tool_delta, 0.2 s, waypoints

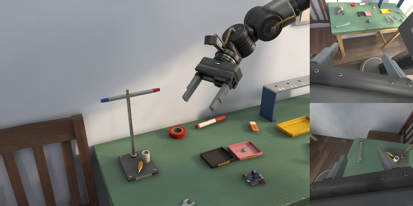R 100 343 686, -58 56 -59, -72 -1 70, 74. L 177 243 96, 2 58 82, 100 3 -5, 110. Camera 599, -2 45 89, 100 5 0

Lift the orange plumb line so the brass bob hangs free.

R490522518485498510460 L500500500
